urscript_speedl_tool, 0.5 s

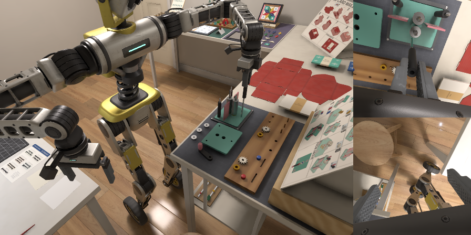R -284 519 371, 0 100 0, -99 0 12, 110. L 248 514 800, 0 100 0, 62 0 79, 15. Base. Camera 715, -5 65 76, 100 8 0

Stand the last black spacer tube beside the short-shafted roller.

speedl(in_tool([0.000, 0.000, 0.000, 0.00, 0.00, 0.00]), a=5) # right
rq_move(0) # right
speedl(in_tool([0.002, -0.004, 0.015, 0.00, 0.00, 0.00]), a=5) # left
rq_move(255) # left
set_base([0.000, 0.000, 0.000])
